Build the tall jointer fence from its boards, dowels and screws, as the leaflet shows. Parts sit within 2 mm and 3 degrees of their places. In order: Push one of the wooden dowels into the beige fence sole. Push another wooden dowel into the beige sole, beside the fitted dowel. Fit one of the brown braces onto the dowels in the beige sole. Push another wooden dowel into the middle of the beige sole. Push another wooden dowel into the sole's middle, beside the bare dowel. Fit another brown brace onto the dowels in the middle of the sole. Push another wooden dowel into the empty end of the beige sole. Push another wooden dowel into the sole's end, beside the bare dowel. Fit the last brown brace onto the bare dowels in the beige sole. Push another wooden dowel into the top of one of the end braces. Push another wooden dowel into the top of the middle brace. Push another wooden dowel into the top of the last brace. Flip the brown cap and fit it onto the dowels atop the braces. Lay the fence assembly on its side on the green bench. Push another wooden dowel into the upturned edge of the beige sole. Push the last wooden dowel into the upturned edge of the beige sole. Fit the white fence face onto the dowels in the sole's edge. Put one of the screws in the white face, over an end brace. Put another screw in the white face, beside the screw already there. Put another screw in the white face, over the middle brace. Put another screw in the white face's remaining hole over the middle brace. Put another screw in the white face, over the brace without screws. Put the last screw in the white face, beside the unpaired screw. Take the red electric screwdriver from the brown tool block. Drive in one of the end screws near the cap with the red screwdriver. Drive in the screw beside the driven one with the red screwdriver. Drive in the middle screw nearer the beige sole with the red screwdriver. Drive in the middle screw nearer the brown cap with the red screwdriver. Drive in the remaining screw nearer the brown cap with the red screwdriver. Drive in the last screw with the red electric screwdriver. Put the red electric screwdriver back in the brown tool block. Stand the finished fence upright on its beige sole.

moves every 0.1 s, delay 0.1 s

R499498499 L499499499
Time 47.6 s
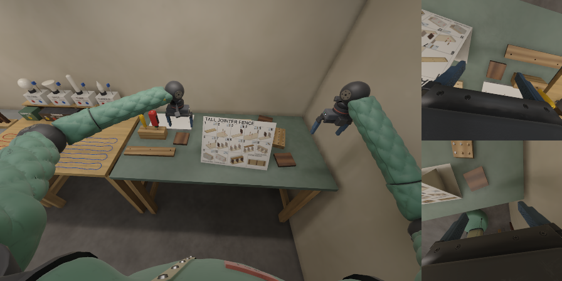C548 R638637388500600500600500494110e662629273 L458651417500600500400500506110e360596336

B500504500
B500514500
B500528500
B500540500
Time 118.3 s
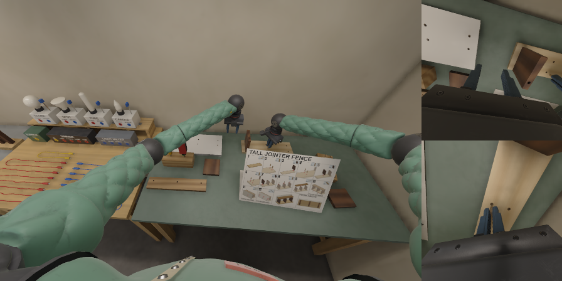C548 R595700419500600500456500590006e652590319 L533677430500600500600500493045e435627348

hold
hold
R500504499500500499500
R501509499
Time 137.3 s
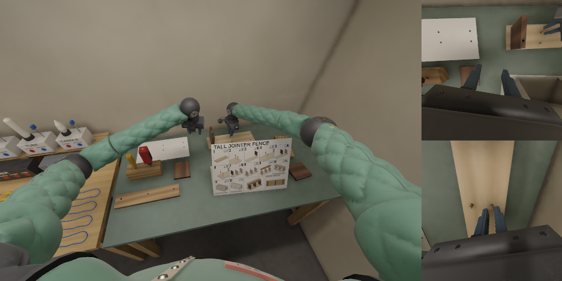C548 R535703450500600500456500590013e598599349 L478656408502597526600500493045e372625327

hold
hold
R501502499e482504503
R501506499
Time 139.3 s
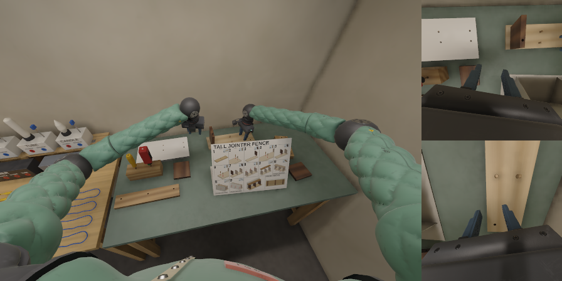C548 R558698437494600498458499591046e626595339 L478656408502597526600500493045e372625327

R558495467497502505518e542499469
R558494466498502505500e541499467
R558494465498502505517e538498466
R559494464497502505500e535498465
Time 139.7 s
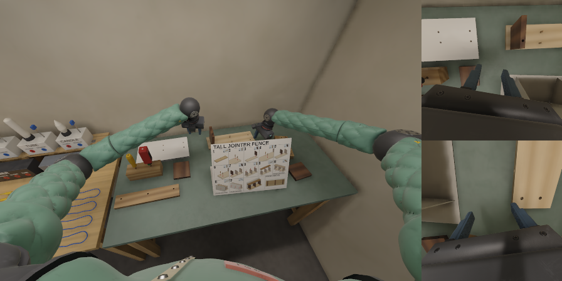C548 R582696424486599495461499592081e648592323 L478656408501597526600500493045e372625327

R557493466498502505511e530497469
R557494467498503504500e528496468
R557495466498502504500e526496467
R557494466498502505500e524497467
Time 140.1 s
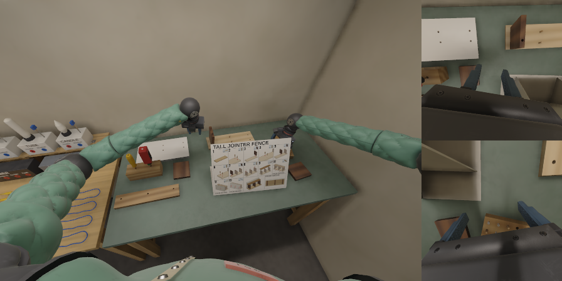C548 R610694408479597493465499594110e668588302 L478656408501597526600501493045e371625327

R558493466498502505500e522496468
R557493466497502505500e519495470
R557494466497502504500e516495472
R549497471498502504500e511498478
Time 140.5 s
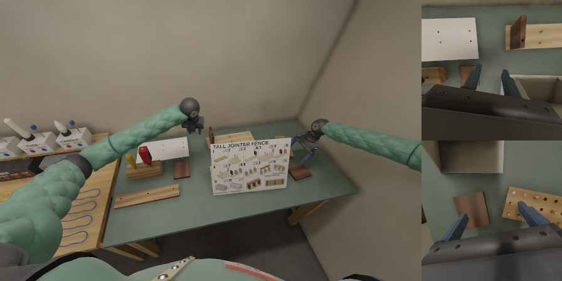C548 R631693396472596491467500594110e676585289 L478656408501597526600501493045e371625327

R541502475499502504500e507501485
R524510485
R510515493
R501511498
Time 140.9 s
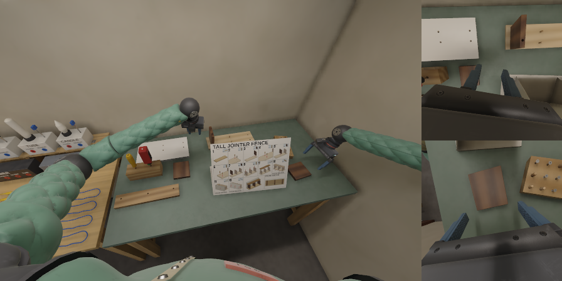C548 R649694387467594490470500595110e681583280 L477656409501597526600501493045e371625328

R500503499
hold
hold
hold
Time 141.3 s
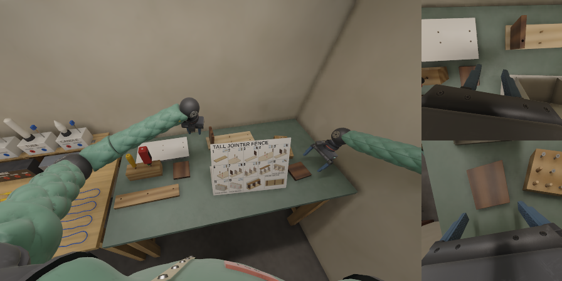C548 R649698386467594489470500595110e681585280 L477657409501597526600501493045e371625327

hold
hold
hold
hold
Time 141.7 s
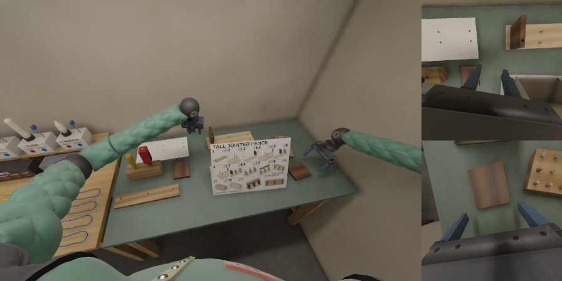C548 R649697386467594490470500595110e681585280 L477656409501597526600501493045e371625328

hold
R498498500
hold
hold
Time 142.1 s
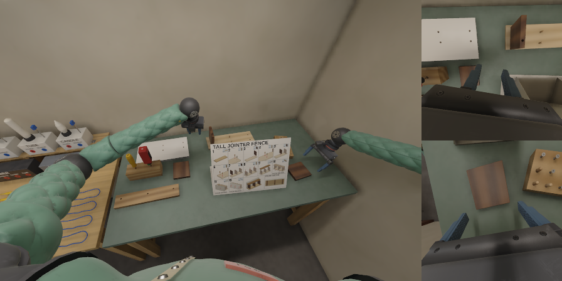C548 R649697386467594490470500595110e681585280 L477656409501597526600501493045e371625328

hold
R494501497501500497500
R489503495502500493500
R483505494503499489500
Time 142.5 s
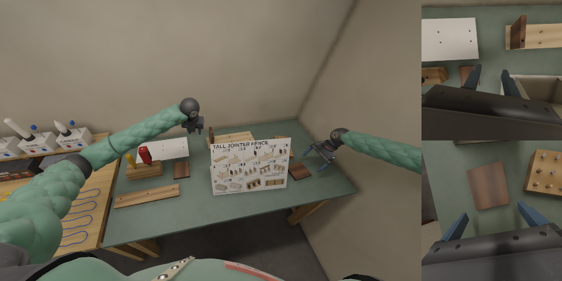C548 R648698386470595490470500595110e681585280 L477656409501597526600501493045e371625328

R479506493504499486500
R476509492505500484500
R477509492505500485500
R481510494504500488500
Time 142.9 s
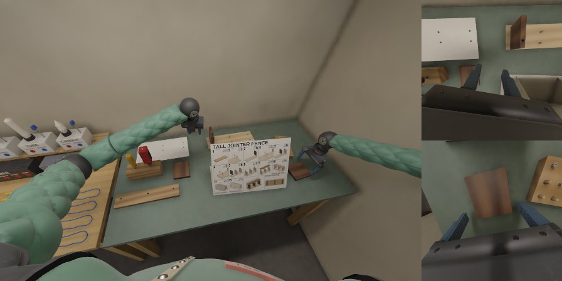C548 R639703383492600497469500595110e681584281 L477656409501597526600501493045e371625328

R487512495503500491500
R493515496502500495500e491509515
R496518498
R497518499
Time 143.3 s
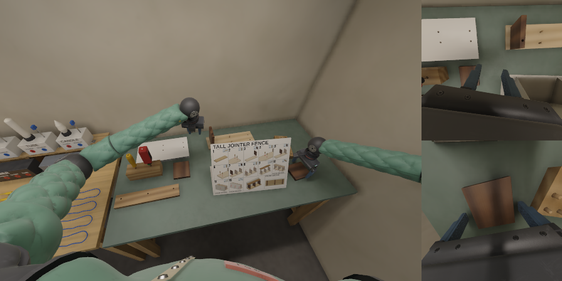C548 R635708382500600500469500595110e680585283 L478656409501597526600501493045e371625328

R498516498
R499508498
R499502499
hold
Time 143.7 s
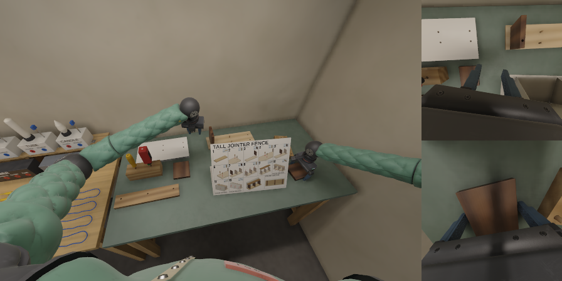C548 R635714382500600500469500595110e678588284 L477656409501597526600501493045e371625328

hold
R499498499500500500460
R499498499500500500460
R499498499500500500460
R499498499500500500460
R499498499500500500490
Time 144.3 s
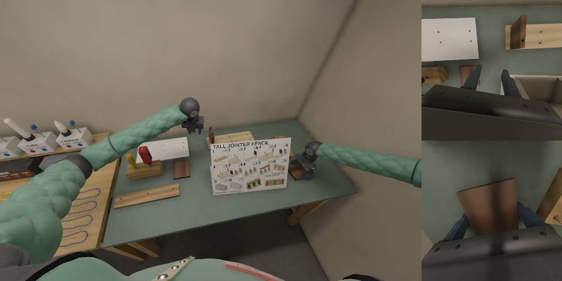C548 R635714382500600500469500595100e678589285 L478656409501597526600501493045e371625328

R499498499500500500490
R499498499500500500490
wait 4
R499488499 L507495501499502498500
R499475499 L517491503497503496500
R499461500 L530486505496505494500
R497452500500502502500 L540482507494507492500
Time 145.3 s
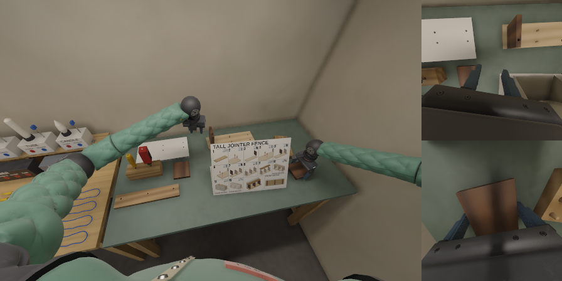C548 R635708382500600500469500595100e680585282 L483654410506597523599497490045e376626331

R492442504502508506500e508480493 L551477509492509489500
R488434507504513511500e510478488 L560473511491511487500
R485432508504515514500e510480485 L563472511491512486500
R485430508504516514500 L565470511490512486500e561498526
